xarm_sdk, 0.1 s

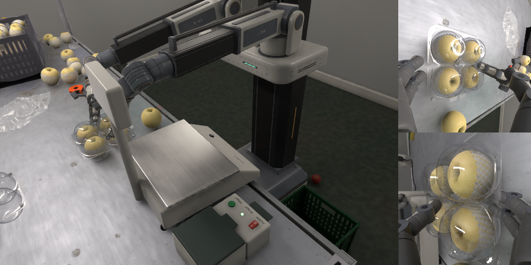R 798 -41 73, 37 71 -59, 2 -64 -77, 69, tips 0 -42 145, 12 46 146, -12 42 146. L 797 121 176, 37 -62 -69, -1 -74 67, 113, tips 0 66 145, 12 -64 147, -12 -64 147. Camera 962 968 681, -42 -68 -60, -81 58 -8
right.set_servo_cartesian([798.4, -40.5, 73.3, -127.7, -14.6, -16.5])
right.set_gripper_position(463)
right.move_thumb(0.0, -41.8, 145.3)
right.move_index(11.5, 45.8, 146.2)
right.move_middle(-11.5, 42.3, 146.4)
left.set_servo_cartesian([797.3, 121.4, 175.5, 136.0, -16.3, 14.8])
left.set_gripper_position(765)
left.move_thumb(0.0, 66.3, 145.3)
left.move_index(11.5, -64.3, 146.7)
left.move_middle(-11.5, -64.3, 146.7)

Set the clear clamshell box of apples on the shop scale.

right.set_servo_cartesian([798.3, -46.9, 73.2, -127.8, -14.5, -16.6])
right.set_gripper_position(345)
right.move_thumb(0.0, -32.3, 144.3)
right.move_index(11.5, 39.5, 146.3)
right.move_middle(-11.5, 34.3, 146.3)
left.set_servo_cartesian([796.9, 115.7, 174.5, 136.0, -16.3, 14.8])
left.set_gripper_position(766)
left.move_thumb(0.0, 66.2, 145.4)
left.move_index(11.5, -64.7, 146.7)
left.move_middle(-11.5, -64.7, 146.7)
